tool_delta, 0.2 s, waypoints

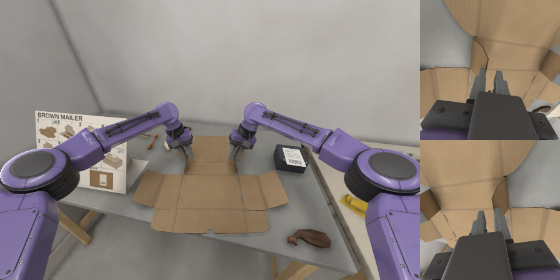R 102 438 483, -28 96 1, 96 28 0, 19. L -95 438 486, 28 96 1, 96 -28 -1, 19. Base. Head 0 36. Camera 529, 0 59 81, 100 0 0

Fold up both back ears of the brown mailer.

R500485533516499501501 L501516533484499500501 B500500500
